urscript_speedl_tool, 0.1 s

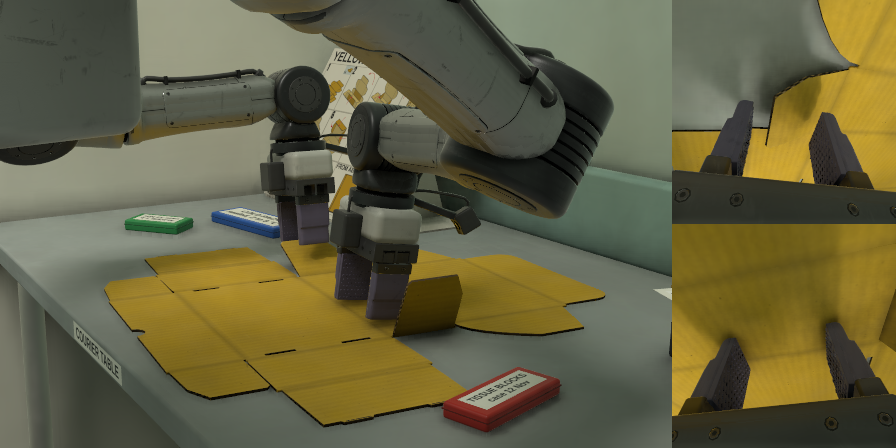R 35 317 1012, -13 99 -6, 43 0 -90, 66. L -40 294 1212, 7 99 -14, 42 -16 -89, 50. Base. Camera 336, 0 23 97, 100 0 0

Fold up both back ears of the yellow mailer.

speedl(in_tool([0.006, -0.001, 0.027, 0.00, 0.00, 0.00]), a=5) # right
rq_move(75) # right
speedl(in_tool([0.001, -0.001, 0.057, -0.12, -0.02, 0.00]), a=5) # left
rq_move(119) # left
set_base([0.000, 0.000, 0.00])
